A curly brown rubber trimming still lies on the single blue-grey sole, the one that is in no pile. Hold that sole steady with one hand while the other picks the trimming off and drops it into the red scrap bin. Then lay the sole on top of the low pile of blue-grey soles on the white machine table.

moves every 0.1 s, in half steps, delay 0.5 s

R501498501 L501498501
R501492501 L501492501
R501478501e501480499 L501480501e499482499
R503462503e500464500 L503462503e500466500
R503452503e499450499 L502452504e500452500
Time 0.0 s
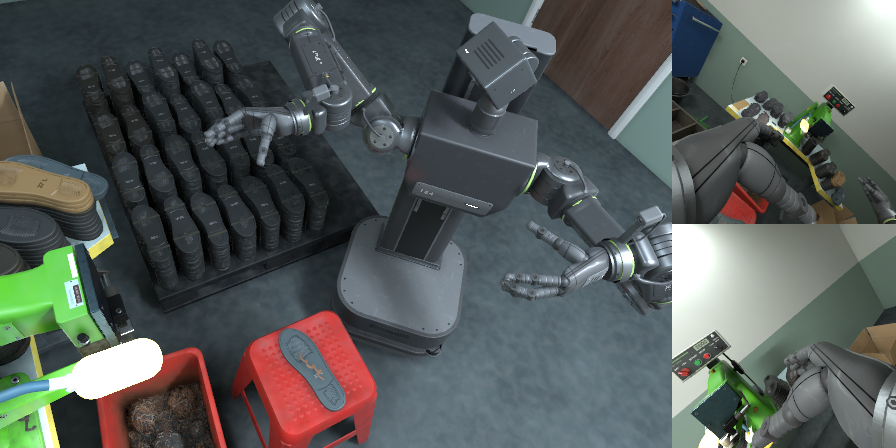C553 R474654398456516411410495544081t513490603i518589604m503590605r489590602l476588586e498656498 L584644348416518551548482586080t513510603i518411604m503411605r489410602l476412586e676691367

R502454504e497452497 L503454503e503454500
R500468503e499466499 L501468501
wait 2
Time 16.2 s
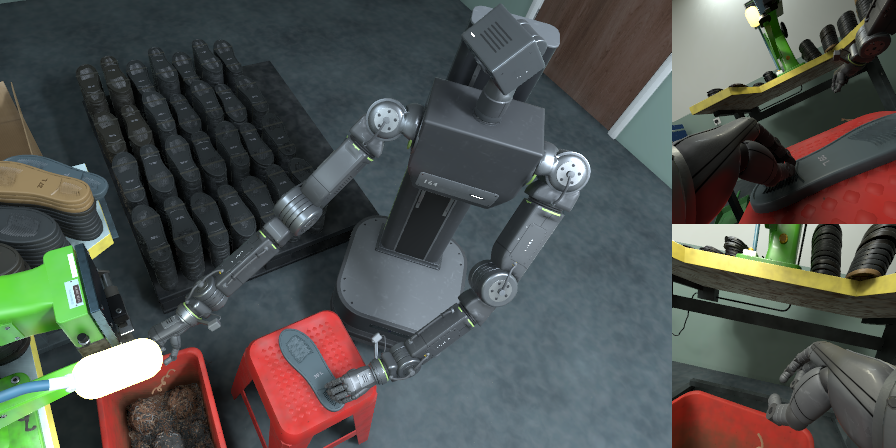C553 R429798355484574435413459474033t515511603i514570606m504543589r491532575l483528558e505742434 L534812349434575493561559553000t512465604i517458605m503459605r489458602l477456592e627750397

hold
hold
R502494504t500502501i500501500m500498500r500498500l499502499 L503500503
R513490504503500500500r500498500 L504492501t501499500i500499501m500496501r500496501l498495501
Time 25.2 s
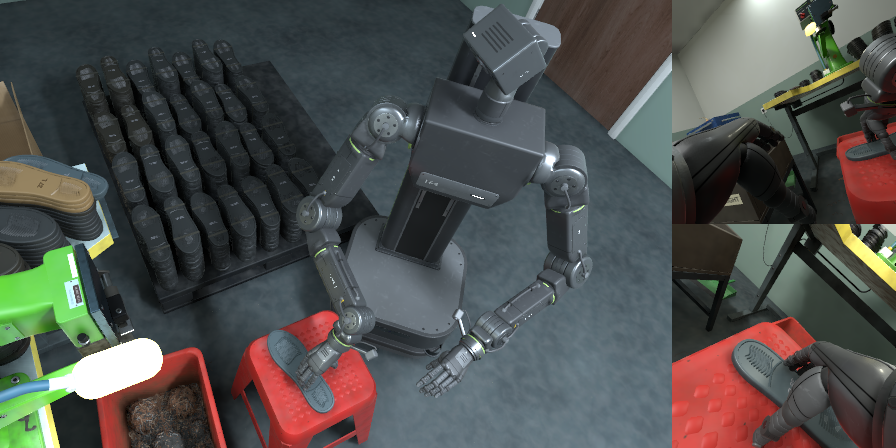C553 R528811355501600492419496441081t513492604i517587605m504587606r490588602l476586587e518757444 L589785349438575477545558568080t513510603i518412605m503410605r490410602l477412586e687759418

R469512499496498496500
R484526499
R496536499504500501500
R500538500510500504500
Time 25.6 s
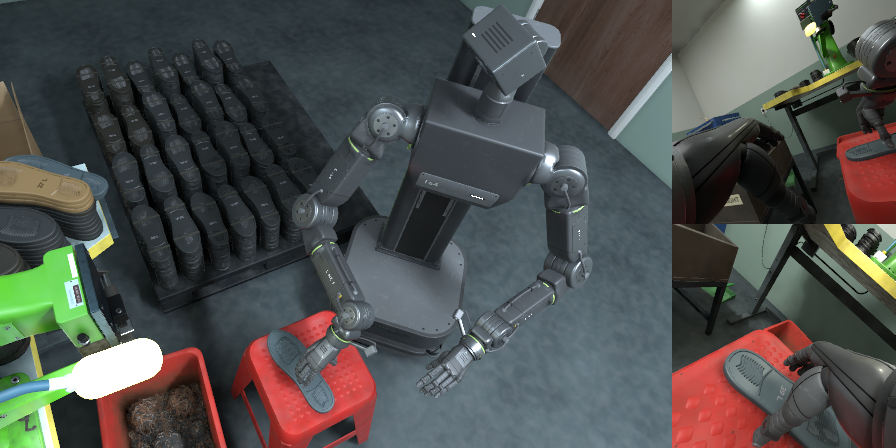C553 R525806355503600491419497441081t513492604i517587605m504588606r490588602l476586587e516755445 L589785349438575476545558568080t513510603i518412605m503410605r490410602l477412586e687759418

R501532501
R501526501506500503500
R501516501
hold
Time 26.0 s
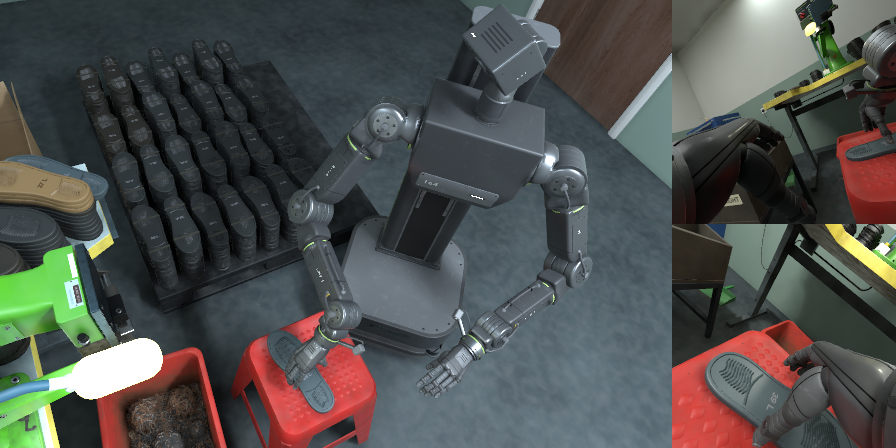C553 R520809354506599489420498440081t513492604i517587605m503588606r490588602l476586587e515755446 L589785349438575476545558568080t513510603i518412605m503410605r490410602l477412586e687759418

hold
hold
hold
Rm500499500
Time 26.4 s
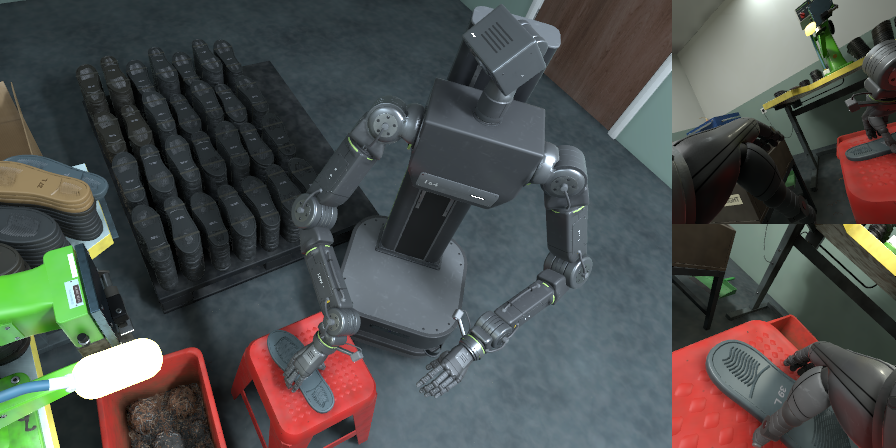C553 R520814355504600494420499440081t513492604i517587605m503588606r490588602l476586587e517756444 L589785349438575476545558568080t513510603i518412605m503410605r490410602l477412586e687759418

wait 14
Rt500503500m500498500r500499500l500499501
Rt500507500i500496500m500494500r500495500l500496502
Rt500506500
Rt500506500i500495500m500494500r500495500
Rt500506500i500495500m500494500r500495500l500498501
Rt500502500i500495500m500494500r500495500
Ri500495500m500494501r500495500l501498501
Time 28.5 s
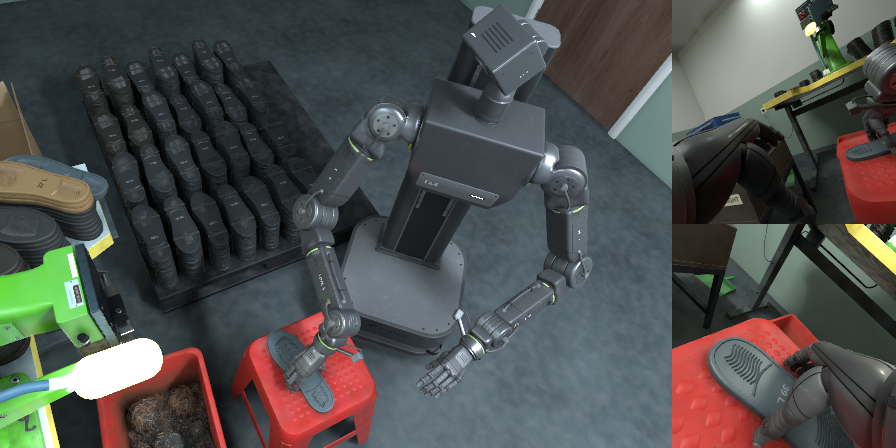C553 R520815355503600494420499440081t513494604i517587605m504588605r490587602l476585587e517756444 L589785349438575476545558568080t513510603i518412605m503410605r490410602l477412586e687759418

Ri501500500m500494501r500499500l501497501
Ri500501500r500501500l500496501
Rm500495500l500497501
Rm500495500l500494501
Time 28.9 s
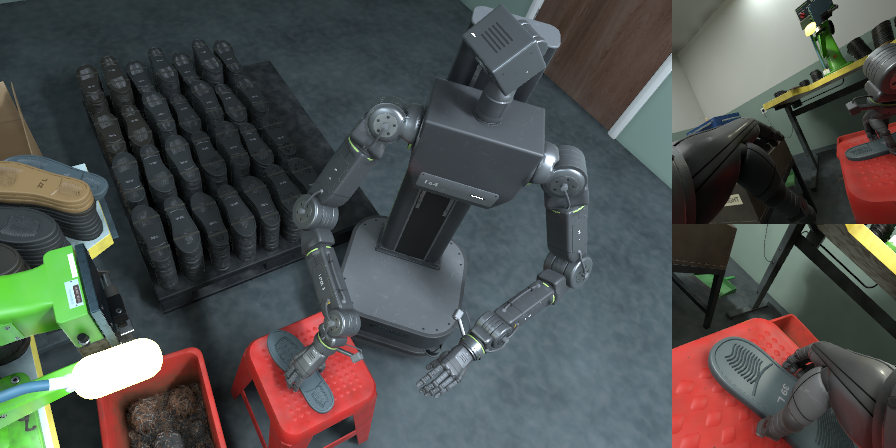C553 R520815355503600494420499440067t513500604i517580605m504581604r490580602l476581589e517756444 L589785349438575476545558568080t513510603i518412605m503410605r490410602l477412586e687759418

Rt500512501i500494501m500498500r500499500l500498501
Rt501525499i500487501m500494500r500497500
Rt502537496i500481500m500490500r500495500
Rt502536495m500489500r500495500
Ri500480499m500488499r500494500l500499500
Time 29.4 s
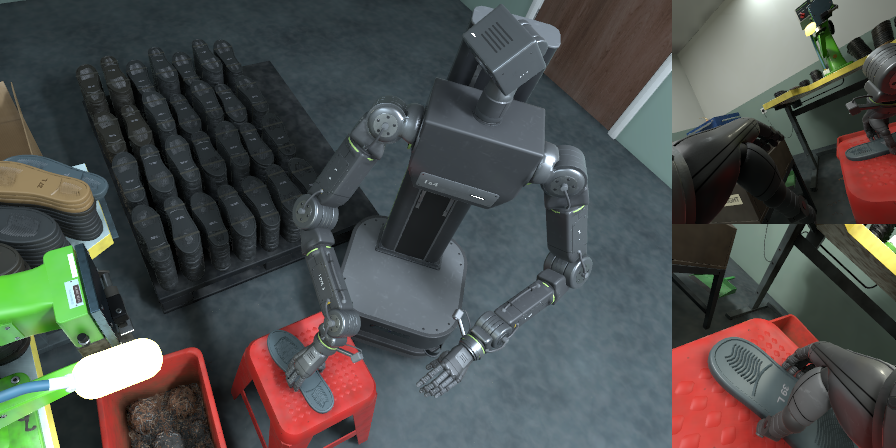C553 R520815355503600494420499440067t513499604i517579605m504578605r490580602l477577591e517756444 L589785349438575476545558568080t513510603i518412605m503410605r490410602l477412586e687759418

Rt501533494i500479499m500487499
Rr500494501
Rm500488499r500494501
hold
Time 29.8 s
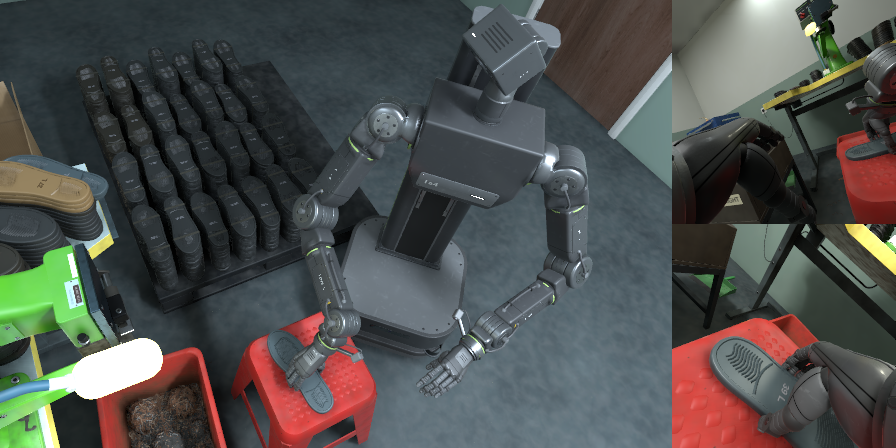C553 R520815355503600494420499440061t513504605i517578606m504578605r490579602l477575592e517756444 L589785349438575476545558568080t513510603i518412605m503410605r490410602l477412586e687759418

hold
hold
hold
hold
hold
hold
hold
hold
hold
Rt500532494r501495500
hold
hold
hold
hold
hold
hold
hold
hold
hold
hold
hold
hold
hold
hold
hold
Rt499532494i499480499r500495500
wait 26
R495484503497500503500
R486466506493500507500e479492511
R471442514491500510500e463486523
R456426525492500512500e449480533
R443414537491496516500e440474546
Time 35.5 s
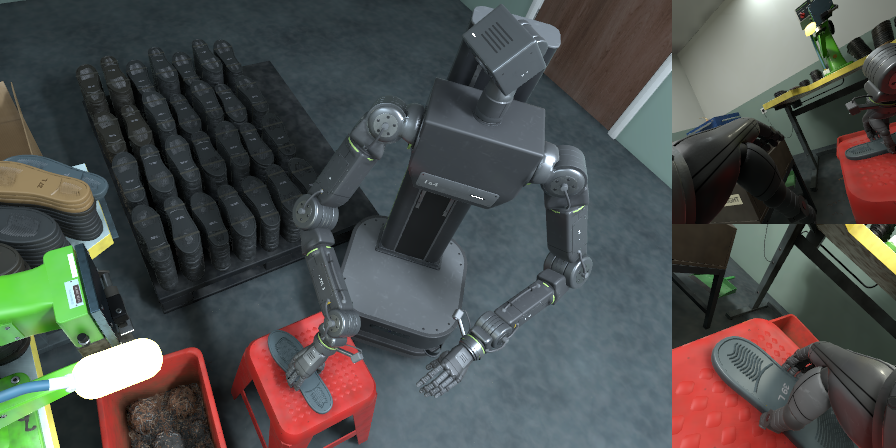C553 R520815355503600494420499440059t513505605i517577605m503577605r490578602l477574592e517756444 L589785349438575476545558568080t513510603i518412605m503410605r490410602l477412586e687759418

R433408545490492523500e432466558
R426406552487486529500e427456566
R422404557486484533500e425446572
R420404557486484533500e426436573
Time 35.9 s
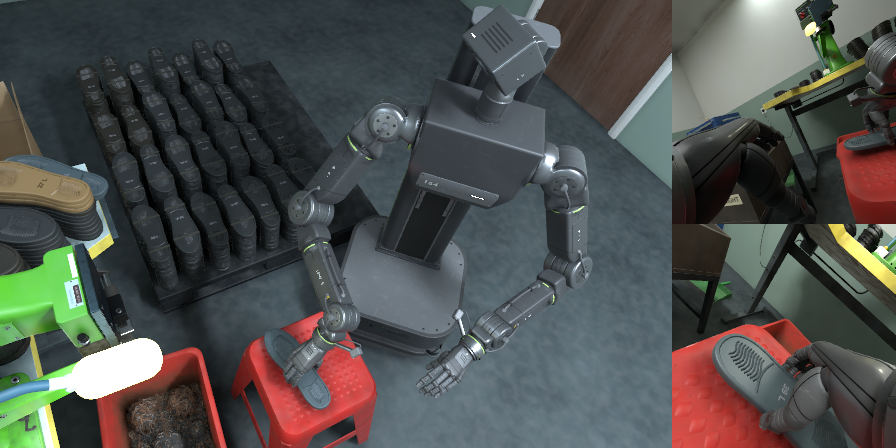C553 R516807356498599490420492440059t512505605i517577605m503577605r490577602l477574592e512754447 L589785349438575477545558568080t513510603i518412605m503410605r490410602l477412586e687759418

R420404560489484533500e429426573
R420406560489486530500t499532494i500481499m501489500r500495500e432414573
R420406560490486529500
R418408561490486529500
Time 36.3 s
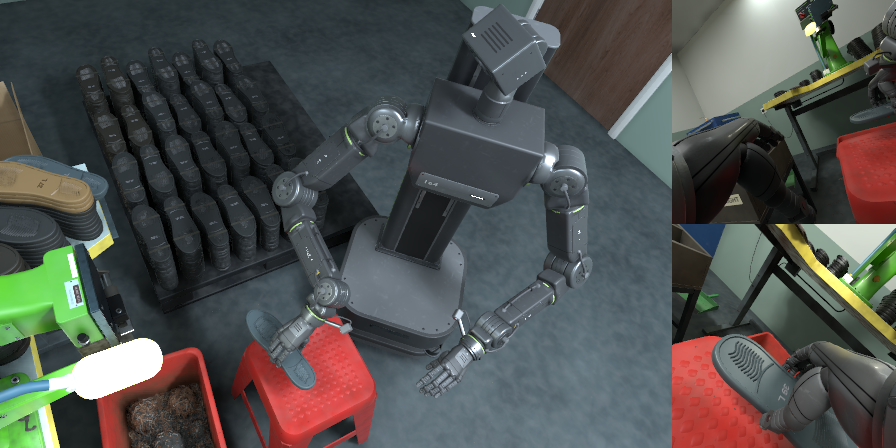C553 R503791364484597482426476437059t512505605i517577605m503577605r490577602l477574592e500747458 L589785349438575477545558568080t513510603i518412605m503410605r490410602l477412586e687758418

R420408565490486529500
R422410569492486527500
R423410574497486524500t501532494
R423412574508488515500
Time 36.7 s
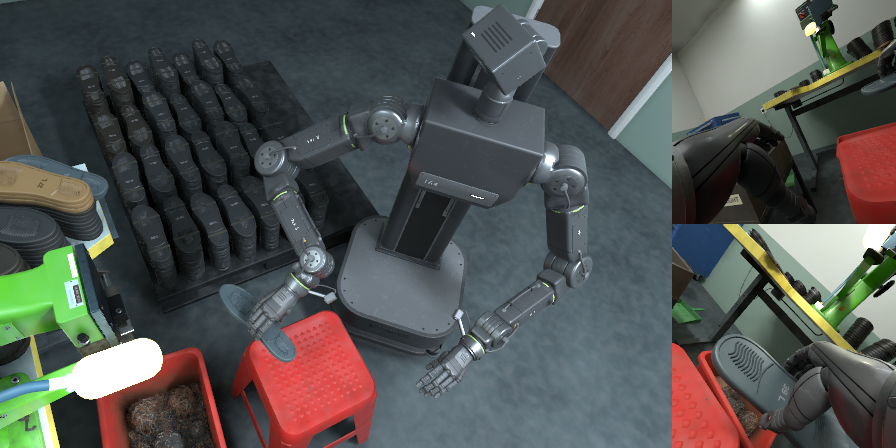C553 R489775374469591473438459433059t512505605i517576605m504577606r490577602l477574592e487733472 L589785349438575476545558568080t513510603i518412605m503410605r490410602l477412586e687758418

R425414575519490506500e502270513
R425416578526492501500
R424418585530494500500
R423418592531494498500t502532494
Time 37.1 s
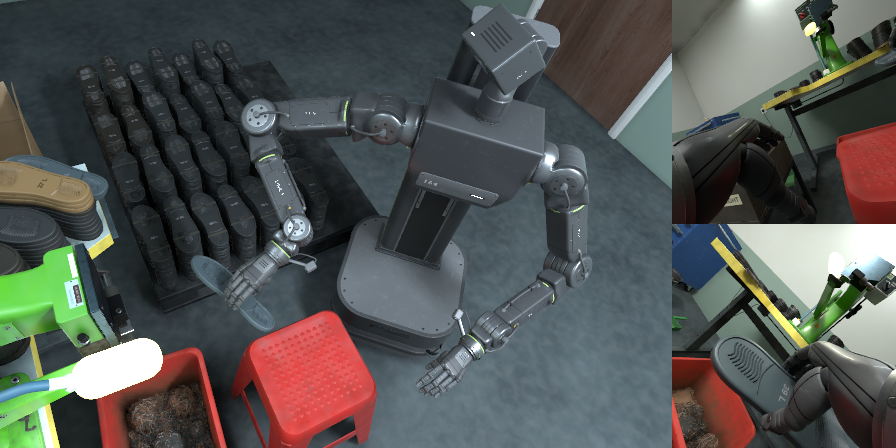C553 R473758387457583465453446430059t511505605i517576605m504576606r490577602l477574592e479707483 L589785349438575476545558568080t513510603i518412605m503410605r490410602l477412586e687758418

R424420593531494498500
R423422595531494498500
R422426594532494497500
R416432591535492497500
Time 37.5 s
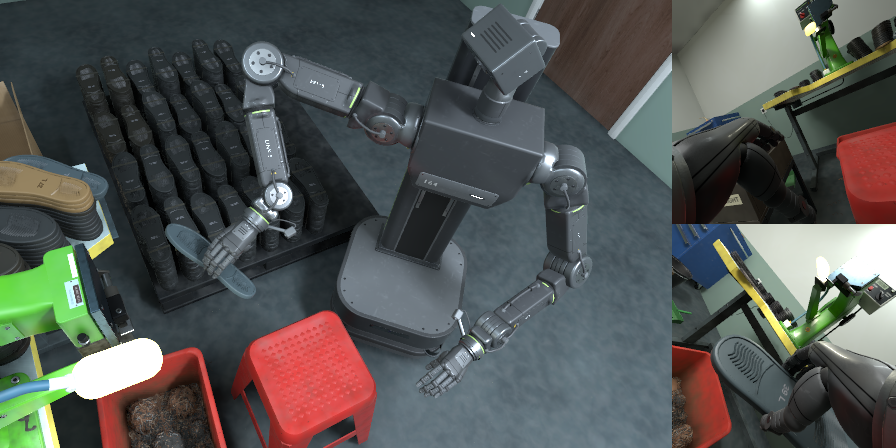C553 R462746399458586473458455421059t511504605i517576605m504576606r490577602l477574592e481669486 L589785349438575476545558568080t513510603i518412605m503410605r490410602l477412586e687759418

R410438586537490495500
R398450578528488490500
R388464569516486482500
R375488552507484477500e445574513
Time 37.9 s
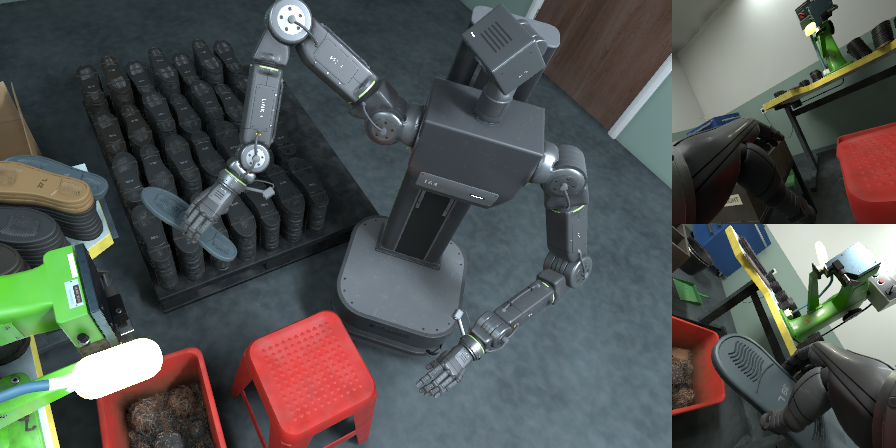C553 R448733415460591487461471413059t512504604i517576605m504576606r490577602l477574592e494648491 L589785349438575476545558568080t513510603i518412605m503410605r490410602l477412586e687758418

R369510538506482473500
R370526526506482473500
R382528518504486474500t502532494m500490499
R414522515503492481500
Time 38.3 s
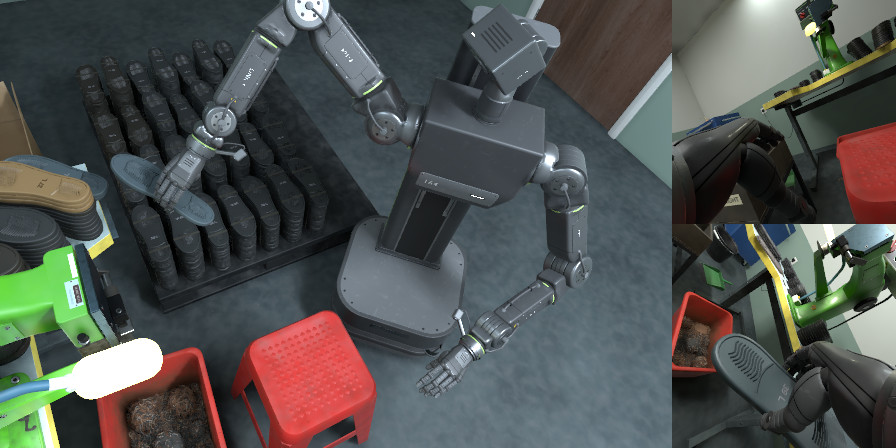C553 R431725429466594500467488406059t513505604i517576605m504576606r490577602l477574592e498644492 L589785349438575477545558568080t513510603i518412605m503410605r490410602l477412586e687758418

R445514513502496489500
R466506508503498494500
R472504507501500496500
R473504506501500496500
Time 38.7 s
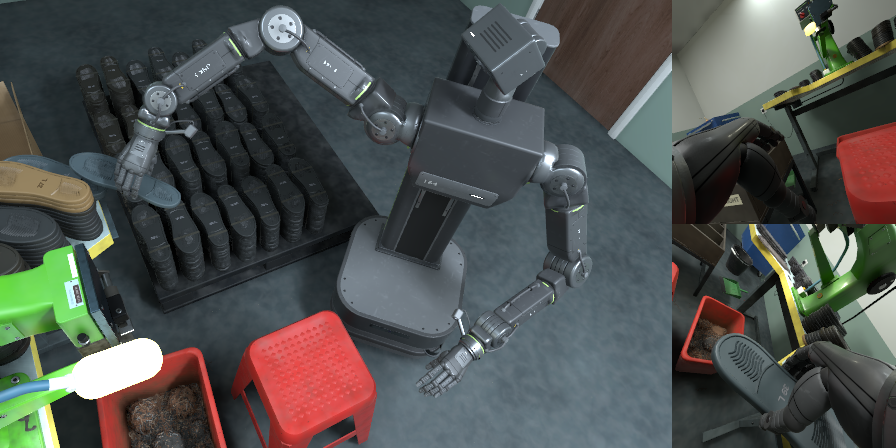C553 R409728434483599500477496403059t513505604i517576605m504576606r490577602l477574592e484663487 L589785349438575476545558568080t513510603i518412605m503410605r490410602l477412586e687758418

R478506507501500496500
hold
hold
R503498500499500501500
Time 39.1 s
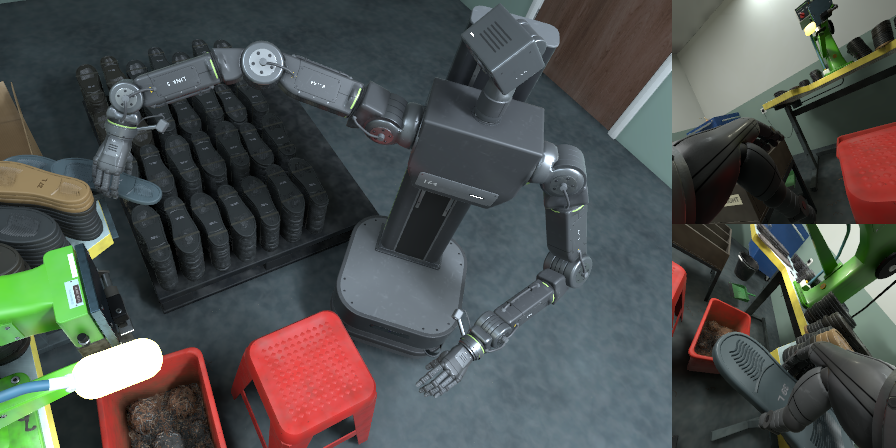C553 R401730435490599502479499402059t513505604i517576605m504576606r490577602l477574592e478676479 L589785349438575476545558568080t513510603i518412605m503410605r490410602l477412586e687758418

R503496503
hold
hold
hold
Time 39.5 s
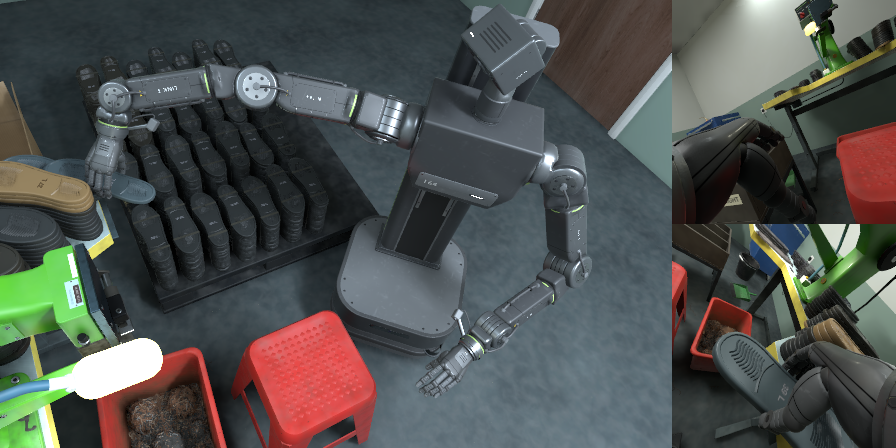C553 R398732436492600502479501402059t513505604i517576605m504576606r490577602l477574592e476682471 L589785349438575476545558568080t513510603i518412605m503410605r490410602l477412586e687758418

hold
hold
hold
R503496500
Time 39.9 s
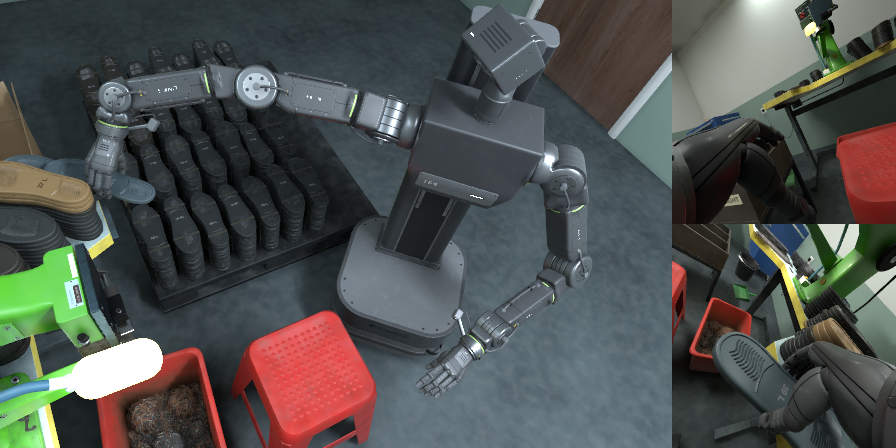C553 R398732436492600502479500402059t513505604i517576605m504576606r490577602l477574592e476682472 L589785349438575476545558568080t513510603i518412605m503410605r490410602l477412586e687758418

hold
hold
R504496501t500532494r500495500
hold
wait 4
